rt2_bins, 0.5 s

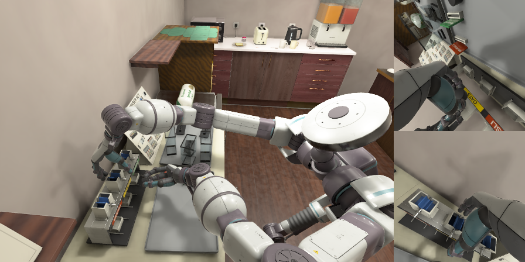R 935 -155 195, -28 7 -96, 93 -22 -29, 100, tips 22 -3 153, 34 118 155, 9 118 154. L 814 -137 143, 98 0 -17, 6 95 32, 25, tips 22 -34 153, 35 -81 155, 9 -79 154. Base. Camera 727 517 867, -15 -79 -59, -98 18 1

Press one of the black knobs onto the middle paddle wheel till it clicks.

0 128 128 128 128 128 128 41 128 128 128 128 128 128 128 128 128 157 126 136 131 97 81 234 128 128 128 128 128 128 128 128 128 128 128 128
